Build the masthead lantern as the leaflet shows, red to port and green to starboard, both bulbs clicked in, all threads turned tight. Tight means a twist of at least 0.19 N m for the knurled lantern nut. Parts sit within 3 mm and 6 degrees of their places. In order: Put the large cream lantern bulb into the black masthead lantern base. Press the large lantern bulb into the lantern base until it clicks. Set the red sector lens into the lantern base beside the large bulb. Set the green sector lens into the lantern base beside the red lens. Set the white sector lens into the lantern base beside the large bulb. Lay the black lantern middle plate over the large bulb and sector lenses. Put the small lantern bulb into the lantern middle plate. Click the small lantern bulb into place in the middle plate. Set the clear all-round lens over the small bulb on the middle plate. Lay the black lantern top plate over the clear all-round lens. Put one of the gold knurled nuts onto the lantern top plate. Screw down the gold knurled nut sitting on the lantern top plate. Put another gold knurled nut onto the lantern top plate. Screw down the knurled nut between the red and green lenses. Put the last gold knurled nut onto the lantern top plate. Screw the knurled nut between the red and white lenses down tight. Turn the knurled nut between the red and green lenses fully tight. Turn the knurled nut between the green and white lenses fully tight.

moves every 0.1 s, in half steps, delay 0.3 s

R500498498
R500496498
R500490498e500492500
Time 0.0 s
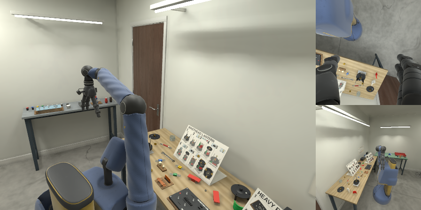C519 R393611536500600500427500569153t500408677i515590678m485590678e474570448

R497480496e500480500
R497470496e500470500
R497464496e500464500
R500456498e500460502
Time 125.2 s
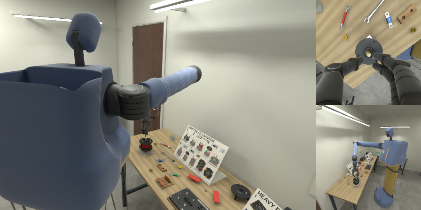C519 R481682604501600501477501403027t500474677i515524678m485524678e558544547

R560480540517466491500t500489500
R570482548522456488500
R581492554525444483500e533478469
R584506560529436478500e533486469
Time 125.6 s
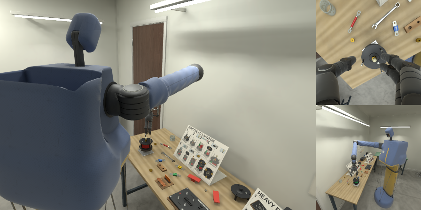C519 R491679610504600509493509401073t500452677i515547679m485547678e562540544

R587524561531432472500e533500471
R584540560531430468500
R580550558528430462500
R578556557525432461500
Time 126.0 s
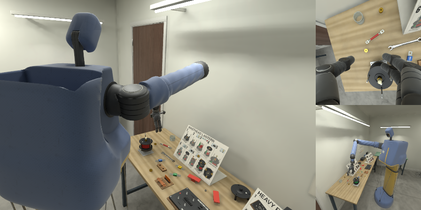C519 R509680623509595530538524411076t500450677i515548678m485548678e568537538

R571558554521440461500e529562482
R569554552515448463500e540592474
R561550546508460468500e537598471
R552542539503468475500e526584477
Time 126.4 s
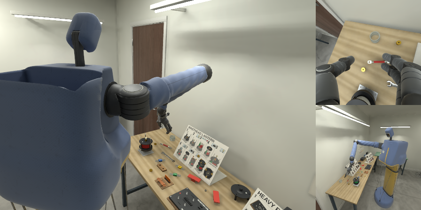C519 R525691636514585550580520444076t500450677i515548678m485548678e572543535

R543532533501476482500
R531530525499484486500e512564488
R522514520498490490500e512552488
R518516509495494495500e508544490
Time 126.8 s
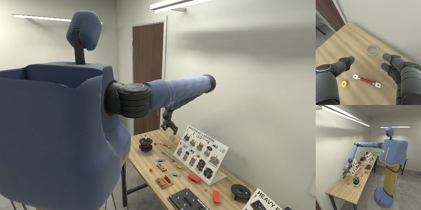C519 R537701645516582556594505466076t500450677i515548678m485548678e577558531

R508502509
hold
hold
hold
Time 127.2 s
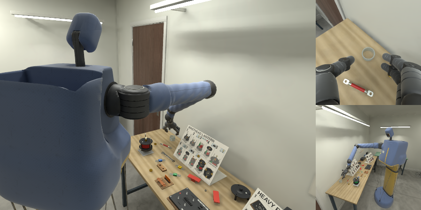C519 R542704648517582555596500471076t500450677i515548678m485548678e579566529

R499506506t500502500i500498500m500499500
R501516516t500505499i500496499m500496499
R505532529t500502500i500498500m500498500
R507542537
R506552533i500501500
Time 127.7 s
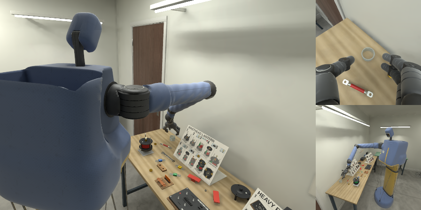C519 R542705649517582555596500471075t500451677i515547678m485548678e578567530

R503554526
R502552512
R498542502
R497532496
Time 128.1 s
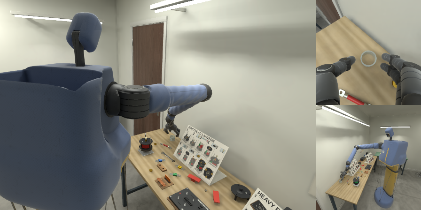C519 R544715657517582554596500471072t500452677i515546678m485546678e572575535

R498520498
R498510498
hold
hold
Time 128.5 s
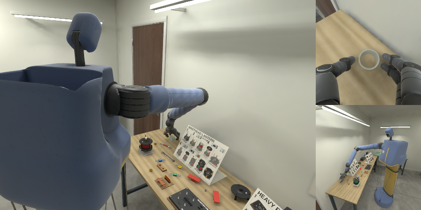C519 R544724658517582555596500471072t500452677i515546678m485546678e570580537

Rt500504500i500496500m500496500
R498496498t500505500i500495500m500495500
Rt500505500i500495500m500495500
Rt500505500i500495500m500495500
Rt500505500i500495500m500495500
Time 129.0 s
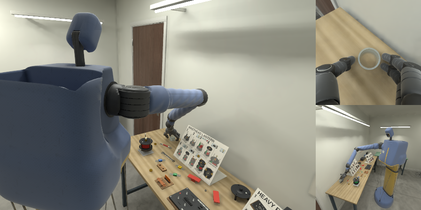C519 R544725658517582555596500471068t500454677i515545678m485544678e569581537

Rt500505500i500495500m500495500
Rt500505500i500495500m500495500
Rt500501500i500499500m500495500
Rm500495500
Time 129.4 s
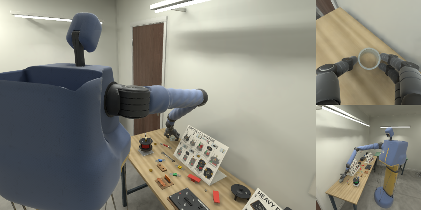C519 R544725658517582555596500471057t500460677i515539678m485539678e569581537

Rm500499500
Rt500505499i500496499m500498499
Rt500510498i500494499m500496499
Rt500512497i500492498m500493498
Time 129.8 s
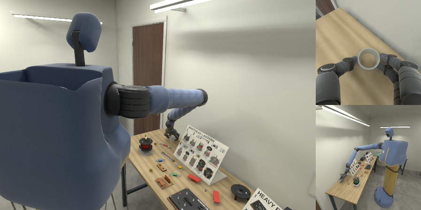C519 R544725658517582555596500471053t500461677i515538678m485534678e569581537

hold
Ri500491499m500492499
R498488498
R498480498m500492498
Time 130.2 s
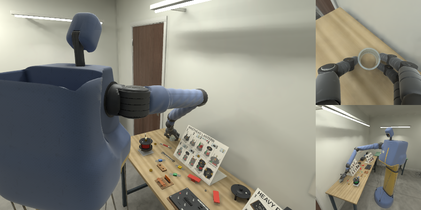C519 R544725658517582555596500471050t500463676i515537678m485534678e569581537

R498470498
R496466499
R498462498
R500462498
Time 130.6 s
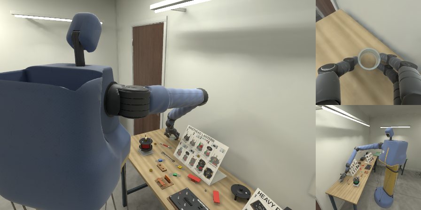C519 R544722658517582555596500471050t500463676i515537678m485534678e570579536

R500466498
R498476498
R498486498
R498492498
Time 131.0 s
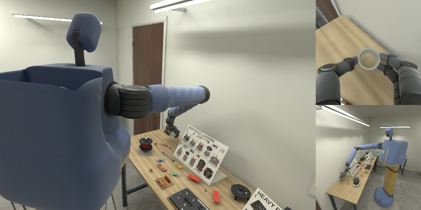C519 R544715658517582555596500471050t500463676i515537678m485534678e572575535

hold
hold
R495486497
R491474494500502500500
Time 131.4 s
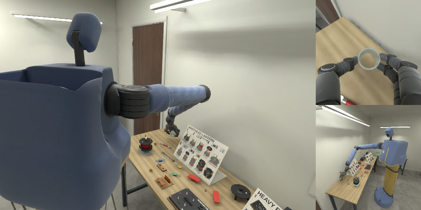C519 R544714658517582555596500471050t500463676i515537678m485534678e573574535

R481458487500506500500
R470450479500510500500
R455438468500514500500
R445432457500518500500e493470507
R436428449500524498500e487470517
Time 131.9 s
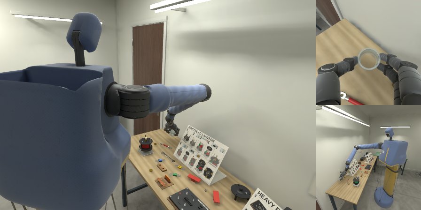C519 R542709656518582554595500468050t500463676i515537678m485534678e574570534

R428428442500528498500e478476524
R421430437500530498500e465480533
R418438434498532498500e452482546
R416444432498534498500e439488554
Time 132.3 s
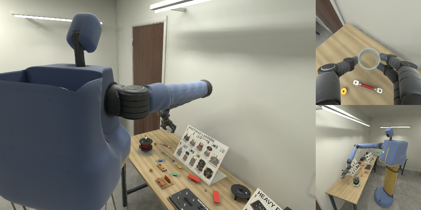C519 R531695647525582552590500455050t500463676i515537678m485534678e573563536

R414452431498536498500e417472568
R409458427498536498500e389436580
R407462428498536498500e363406585
R407474428498534498500e359420575
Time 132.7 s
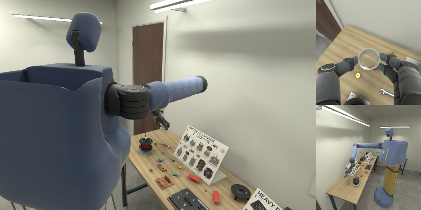C519 R515683634536582545578501437050t500463676i515537678m485534678e562558545

R409482427498534498500e354430566
R413492429498530498500e348434557
R414498433498526498500e342432548
R422506441496522499500e352444536
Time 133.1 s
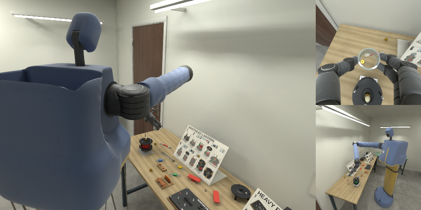C519 R497677619546581536561501420050t500463676i515537678m485534678e535540560

R432508450496518499500e380466524
R443510458498514500500e405482516
R455510466498510500500e423488510
R467508476498508500500e442492507
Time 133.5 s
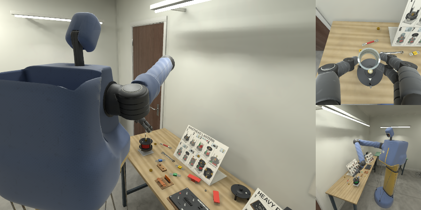C519 R481677606552581527546500411050t500463676i515537678m485534678e506528568

R474506482
R484502489
hold
hold
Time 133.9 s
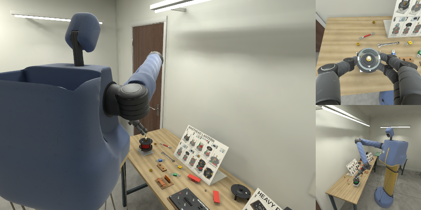C519 R473679600554581523540499408050t500463676i515537678m485534678e493526570

hold
R507502503
R520510508500502500500
R531522515
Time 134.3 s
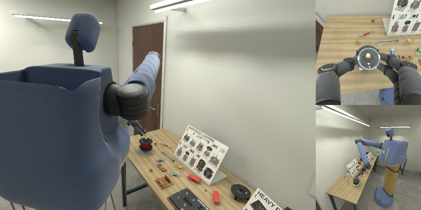C519 R472680599553581523540499408050t500463676i515537678m485534678e493526570

R534534516
R522544510500500498500
R507548503
R495544497500500500500
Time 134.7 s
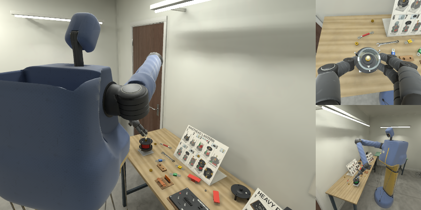C519 R476683602554582522539499408050t500463676i515537678m485534678e497530570

R496532499
R497524496
R499516496
R498514498
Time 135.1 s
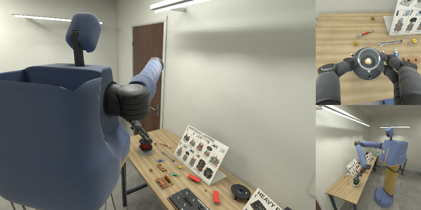C519 R478693603554581521539498408050t500463676i515537678m485534678e496538572

R498512498
hold
R498500498
hold
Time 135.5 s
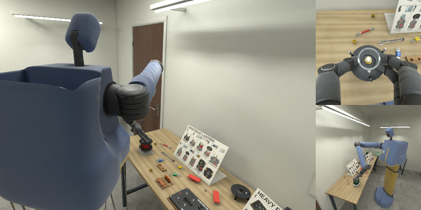C519 R479697603554581521539499408050t500463676i515537678m485534678e496541572

hold
Rt500505499i500495499m500496499
Rt500499500i500499500m500499500
Rt500499500i500502500m500501500
Rt500498500i500503500m500503500
Rt500497500i500504500m500505500
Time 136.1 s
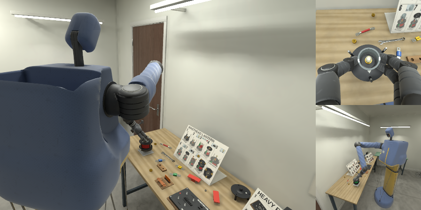C519 R479698603554581521539499408053t500461676i515538678m485534678e496541572

Rt500496500i500504500m500508500
Rm500508501
Ri500501500m500508501
Rm500506501
R498496498m500505501
R498490498
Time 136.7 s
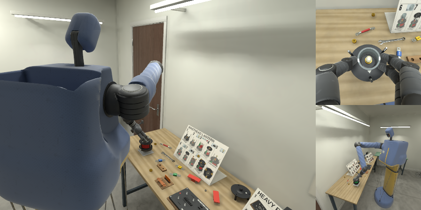C519 R479698603554582521539498408061t500458676i515542678m485540678e496541572

R498480498e498486498
R498468498m500498500
R496454499
R498446498t500499501m500497500
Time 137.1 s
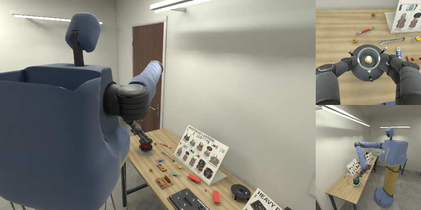C519 R479697603554582521539499408064t500457676i515542678m485545679e496539572

R498444498
R498450498
R498460498
R498476498
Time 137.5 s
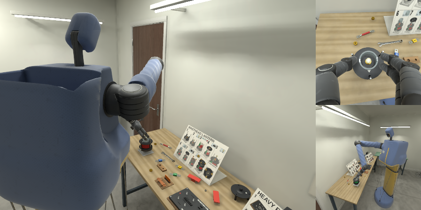C519 R479688603554582522539499408064t500456677i515542678m485543679e498531570

R498488498
R498496498
hold
hold
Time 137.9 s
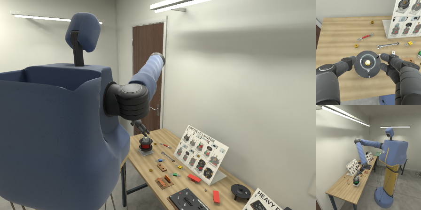C519 R478681603554582522539499408064t500456677i515542678m485543679e499527569

R508496490t500492500i500508500m500507500
R519496480t500484500i500516500m500516500
R537494467503498504500t500477499i500523499m500523499e539486489
R548494454505498505500t500474499i500526499m500526499e558480483
R567490443504498509500t500479499i500524499m500524499
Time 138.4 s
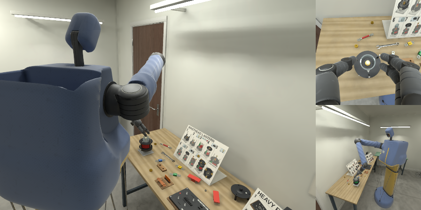C519 R480681602554581521539499408072t500452677i515546678m485546679e501527569

R577490433501498514500t500485500i500516500e617474460
R585490431497498517500e624460446
R581490432493498520500t500497500e636464434
R574490437494500521500e648476422
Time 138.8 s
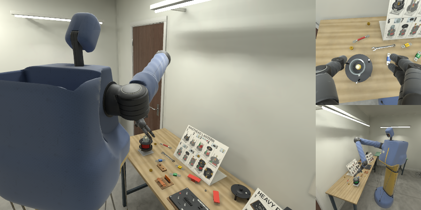C519 R491680592549584524540503408131t500423677i515576678m485576678e517521563

R568490440496500521500e651486413
R567494443497498519500e647492405
R561492448499498518500
R556494451499498516500
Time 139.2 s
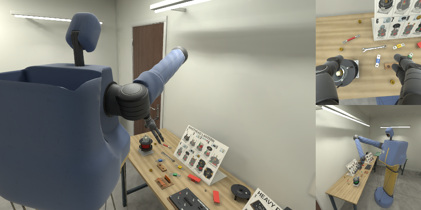C519 R508679578537590522540506409140t500418677i515581678m485580678e545515548

R550494454499498514500
R551494456499498514500e619524386
R552494454498500513500e621536376
R554494453498500513500e615540367
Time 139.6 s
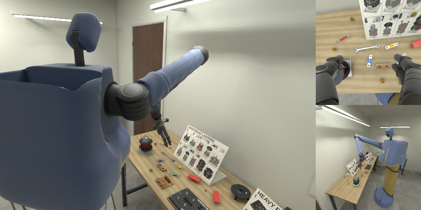C519 R520678568525594522541511409140t500418677i515581678m485580678e570514528

R556496451498500513500e603544363
R563496444498500509500e594546358
R571496436495500505500e585550354
R577494431492500501500e574554354
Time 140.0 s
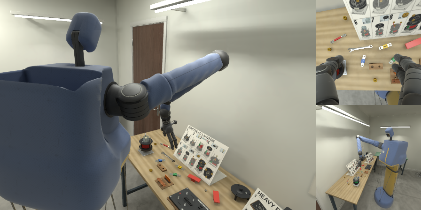C519 R531678558515596522540514410140t500418677i515581678m485580678e593521502

R582496426492500500500e564554350
R583498423493500497500e552558352
R581500424495502497500e543560348
R579500424495502495500e533570351
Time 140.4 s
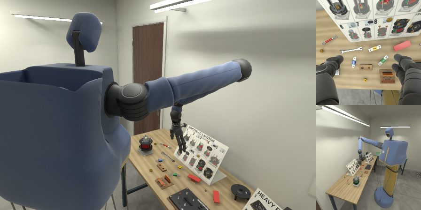C519 R547677545511598518540512409140t500418677i515581678m485580678e608531471

R578502426e522570354
R574502429497502493500e513576361
R571504432499502492500e501576365
R569506432499502492500e493582367
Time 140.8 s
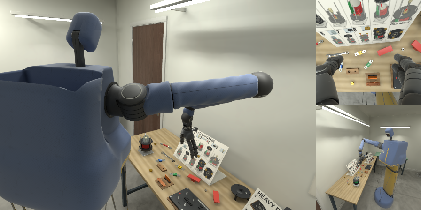C519 R564678529513598514540508409140t500418677i515581678m485580678e615545439

R566508437499500492500e487588374
R567510435497500494500e480576382
R569510436496500499500e473560389
R582516428494502503500
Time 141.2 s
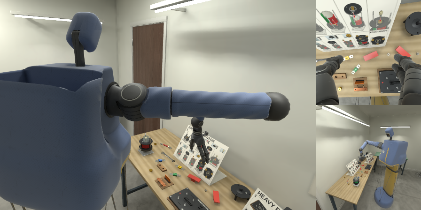C519 R579679515516598514540506408140t500418677i515581678m485580678e614562412

R593524420493502507500
R590526426493500507500e463550409
R593532430493500507500e468536427
R590538438493502505500e477526451
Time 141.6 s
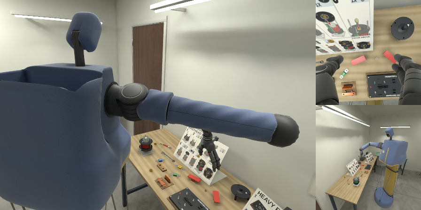C519 R594683501514598511540504408140t500418677i515581678m485580678e608574389

R590542447492502501500e486514470
R586538458492500501500e499492494
R579536467491500506500e514464520
R569528477491500508500e521452535
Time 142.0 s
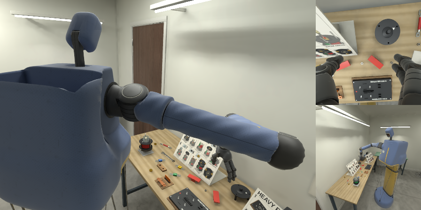C519 R614690487508599506539502408140t500418677i515581678m485580678e602580377

R556524485493500507500e522454541
R541518488497500505500e516466534
R529512491496500503500e514476530
R517502495
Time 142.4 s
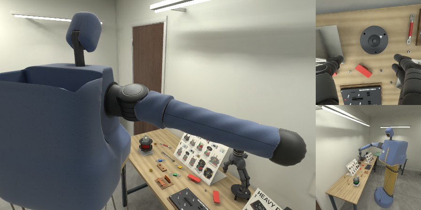C519 R630698481503600500539499408140t500418677i515581678m485580678e606572383

R506500497
hold
hold
R505504503t500502500m500499500
